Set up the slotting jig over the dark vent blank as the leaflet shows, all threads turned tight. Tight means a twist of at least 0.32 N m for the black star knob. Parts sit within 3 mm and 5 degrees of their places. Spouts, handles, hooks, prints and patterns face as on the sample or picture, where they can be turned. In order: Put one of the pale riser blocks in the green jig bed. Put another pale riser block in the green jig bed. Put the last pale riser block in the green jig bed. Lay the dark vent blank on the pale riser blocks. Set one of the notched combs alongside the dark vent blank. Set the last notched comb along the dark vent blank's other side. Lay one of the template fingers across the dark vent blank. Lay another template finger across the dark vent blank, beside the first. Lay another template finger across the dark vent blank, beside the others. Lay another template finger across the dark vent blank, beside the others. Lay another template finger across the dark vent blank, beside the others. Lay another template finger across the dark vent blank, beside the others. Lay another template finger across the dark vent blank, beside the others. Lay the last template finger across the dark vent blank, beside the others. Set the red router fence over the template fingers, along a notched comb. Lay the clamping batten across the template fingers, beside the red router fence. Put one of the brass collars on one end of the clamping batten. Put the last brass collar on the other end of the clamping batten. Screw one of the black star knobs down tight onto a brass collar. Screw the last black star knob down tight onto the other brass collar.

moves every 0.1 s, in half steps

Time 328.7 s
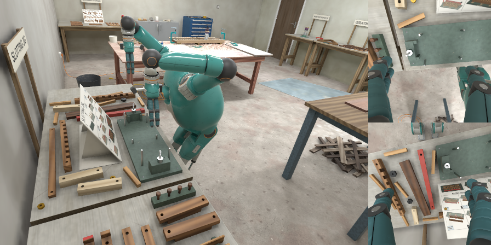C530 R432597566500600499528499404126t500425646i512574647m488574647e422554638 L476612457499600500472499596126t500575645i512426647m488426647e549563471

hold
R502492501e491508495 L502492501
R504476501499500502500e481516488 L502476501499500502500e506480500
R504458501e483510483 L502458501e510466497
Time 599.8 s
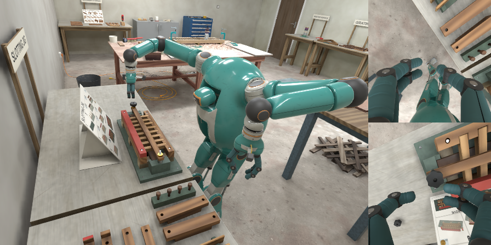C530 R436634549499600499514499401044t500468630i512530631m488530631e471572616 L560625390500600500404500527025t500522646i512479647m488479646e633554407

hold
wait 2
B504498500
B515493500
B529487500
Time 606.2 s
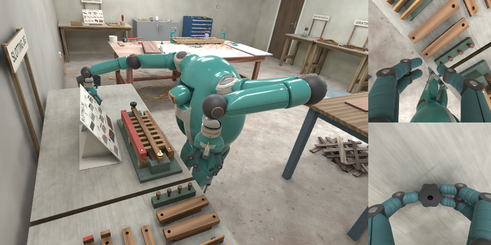C530 R361675585500600500598500480032t500475629i512523630m488524630e432598600 L529625390500600500404500527025t500522646i512479647m488479646e601554406

R533460477500496500500i500492497m500492497
R553450462500494500500e518450555
R566448452500492500500e521448552
R573450444500488500500e521454543
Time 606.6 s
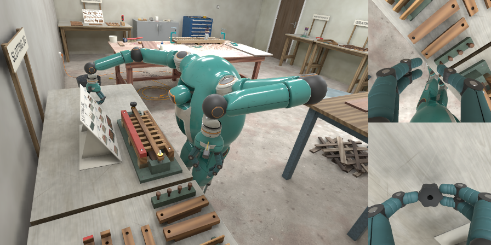C530 R371664577499600500599501484031t500475629i512523631m488523631e436589611 L529625390500600500404500527025t500522646i512479647m488479646e601554406

R577454441499484497500
R578452439499484497500
R577454437501482498500
R577458435500478500500
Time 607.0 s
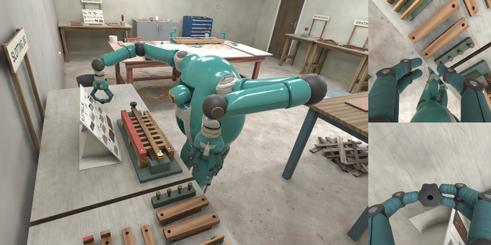C530 R388654565499600501600501496031t500475629i512523631m488523631e439582617 L529625390500600500404500527025t500522646i512479647m488479646e601554406

R576460432498476499500
R576462432499476497500
R575464430501474498500e489482480
R573468429501472498500
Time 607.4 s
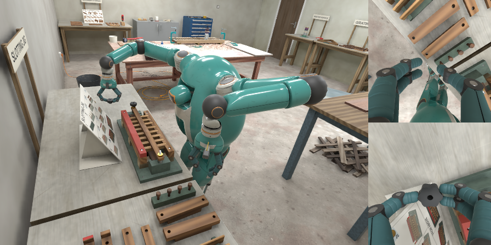C530 R405646550499600501599501515031t500475629i512523631m488523631e439578615 L529625390500600500404500527025t500522646i512479647m488479646e601554406

R572470426499472497500
R571472424498472499500
R571476424500470500500
R570480421501470498500
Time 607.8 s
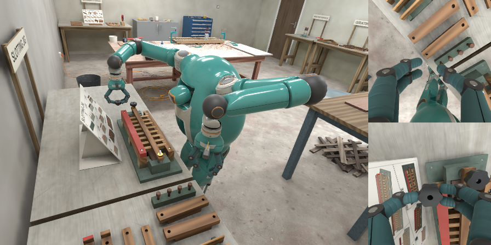C530 R421640534499600501593501536031t500475629i512523631m488523631e434577607 L529625390500600500404500527025t500522646i512479647m488479646e601554406

R569482418501470498500e476496429
R567484418500472500500e477494421
R567486418500472500500e479498415
R565492417501472498500e484504409
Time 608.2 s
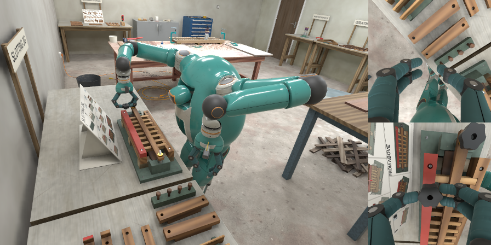C530 R436637516499600501583500555031t500475629i512523631m488523631e429577589 L529625390500600500404500527025t500522646i512479647m488479646e601554406

R564492414498472499500e490502405
R563494413498474499500e495500403
R565500412501474498500
R561498411500474500500
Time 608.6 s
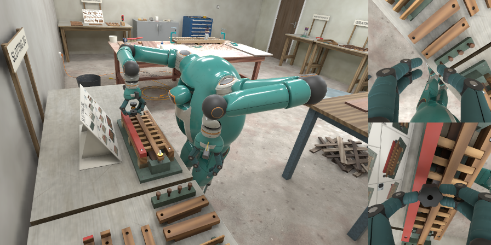C530 R450636497499600501571499571031t500475629i512523631m488523631e428577568 L529625390500600500404500527025t500522646i512479647m488479646e601554406

R561500411498476499500
R561502411498478499500
R559504412498478499500
R557504411499478502500e540498404
